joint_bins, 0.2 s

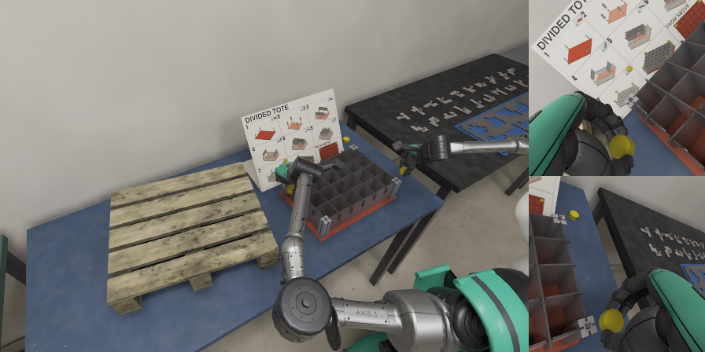R joints 115 25 -93 103 -117 99 -77, 551 -42 155, 3 -2 -100, 88 -47 3, 22, tips 16 28 124, 23 65 125, 6 65 125, -10 42 56, -22 42 51. L joints 135 79 -115 107 77 -60 33, 568 369 162, 3 1 -100, -100 -2 -3, 22, tips 16 -26 124, 24 -63 125, 6 -63 125, -10 -43 56, -22 -42 51. Torso joints 164. Base. Camera -6 607 858, 67 -17 -72, -25 -97 -1

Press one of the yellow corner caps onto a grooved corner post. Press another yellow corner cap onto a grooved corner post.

123 120 125 121 125 128 136 18 128 128 128 128 128 128 128 128 128 128 128 128 128 128 128 132 129 126 148 106 108 177 18 128 128 128 128 128 128 128 128 128 128 128 128 128 128 128 128 128 128 128
